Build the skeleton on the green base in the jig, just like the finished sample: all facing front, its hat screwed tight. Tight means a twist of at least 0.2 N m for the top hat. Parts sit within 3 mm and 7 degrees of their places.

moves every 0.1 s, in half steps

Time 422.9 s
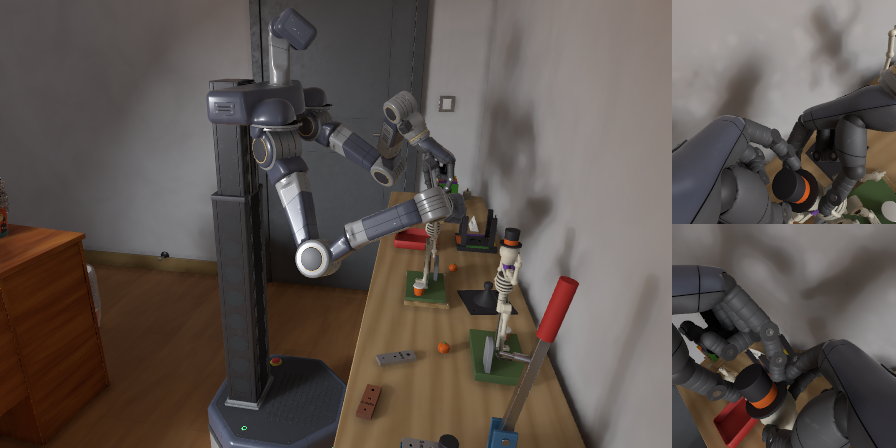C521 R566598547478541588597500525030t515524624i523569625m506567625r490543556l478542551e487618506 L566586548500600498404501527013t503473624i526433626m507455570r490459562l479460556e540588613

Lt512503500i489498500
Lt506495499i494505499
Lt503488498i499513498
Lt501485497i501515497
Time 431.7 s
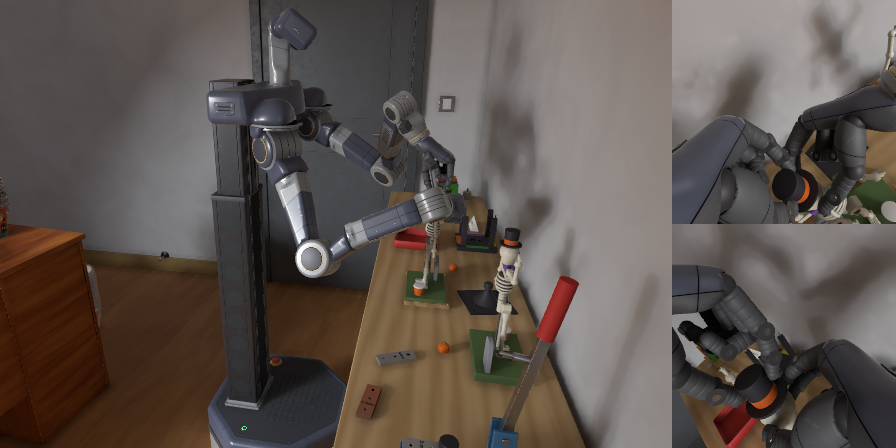C521 R566598547478541588597500525030t515524624i523569625m506567625r490543556l478542551e487618506 L566586548500600497404501526010t507471624i522436626m507455570r490459562l479460556e540588613

Li501516496
Lt502483498i499516496
Lt497497500i503503500
Lt496499500i503500500
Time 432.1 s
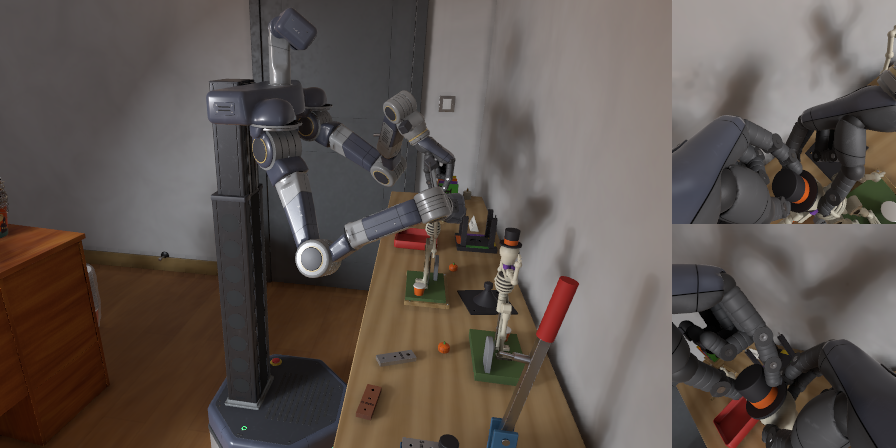C521 R566598547478541588597500525030t515524624i523569625m506567625r490543556l478542551e487618506 L566586548500600497404501526004t500467624i529440626m507455570r490459562l479460556e540588613

Lt495501500i504498500
Lt499503500i502497499
Lt505506500i496494500
Lt512508500i489492500
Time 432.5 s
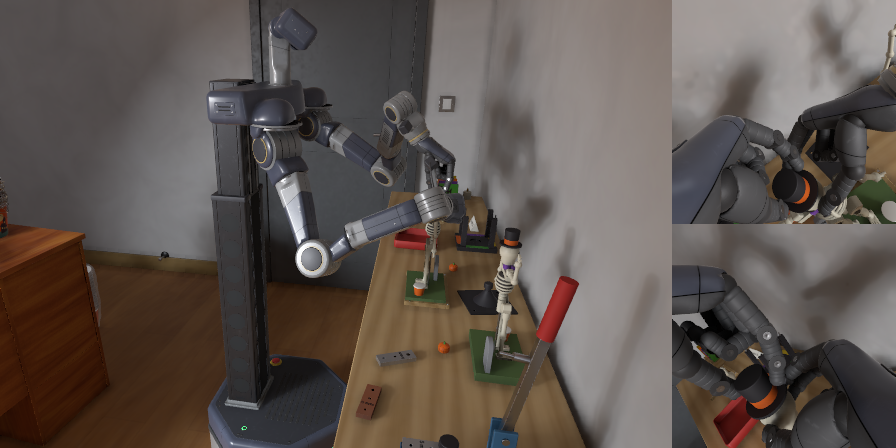C521 R566598547477541588597500525030t515524624i523569625m506567625r490543556l478542551e487618506 L566586548500600498404501526009t499470625i530436626m507455570r490459562l479460556e540588613

Lt515507500i486493500
Lt512503499i489498499
Lt507495499i495506499
Rt503534488 Lt503488498i499513498
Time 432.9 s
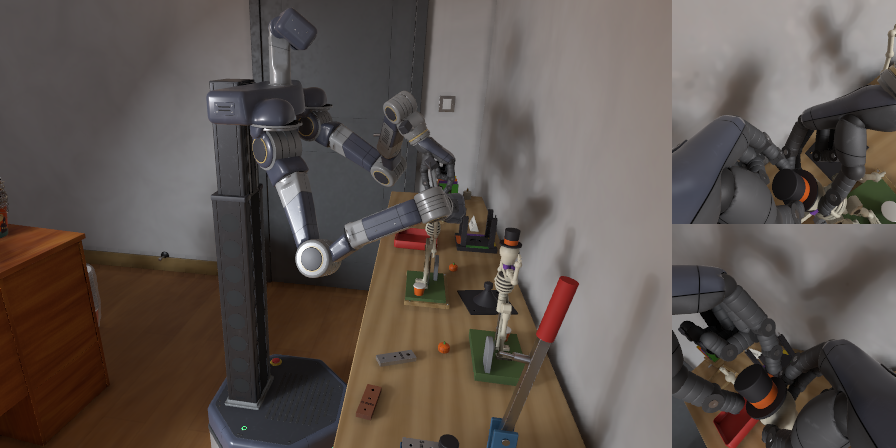C521 R566598547478541588597500525030t515524624i523569625m506567625r490543556l478542551e487618506 L566586548500600498404501527016t514475624i516432625m507455570r490459562l479460556e540588613

Lt501485497i501515497
Lt498486497i502514497
Li503514496
Lt497485497
